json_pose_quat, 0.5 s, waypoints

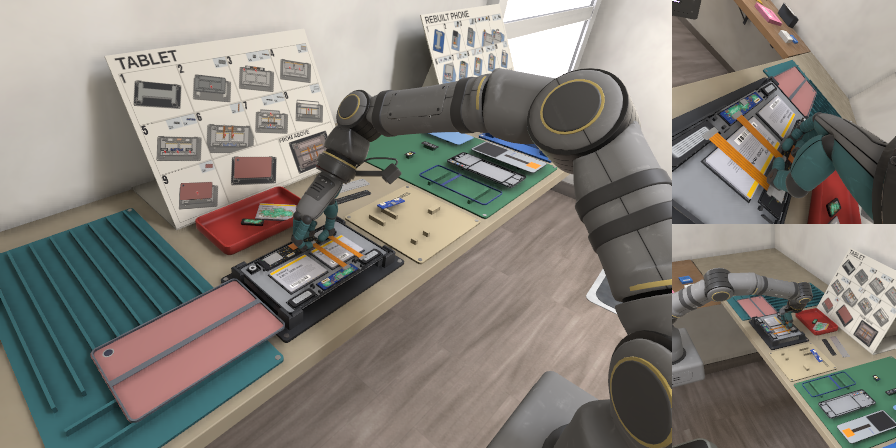R 535 -21 876, 0 1 -100, 0 100 1, 6, tips 15 26 90, 15 53 92, 5 37 63. Base. Camera 123 352 1303, 58 -59 -57, -69 -72 4
{"arm": {"position": [0.535, -0.021, 0.876], "rotation": [0.001, 0.001, -1.000, -0.004], "gripper": 0.006, "thumb": [0.015, 0.026, 0.090], "index": [0.015, 0.053, 0.092], "middle": [0.005, 0.037, 0.063]}, "base": [0.000, 0.000, 0.000]}

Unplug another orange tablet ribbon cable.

{"arm": {"position": [0.535, -0.020, 0.870], "rotation": [0.002, 0.002, -1.000, -0.004], "gripper": 0.005, "thumb": [0.015, 0.028, 0.090], "index": [0.015, 0.050, 0.092], "middle": [0.005, 0.037, 0.062]}}
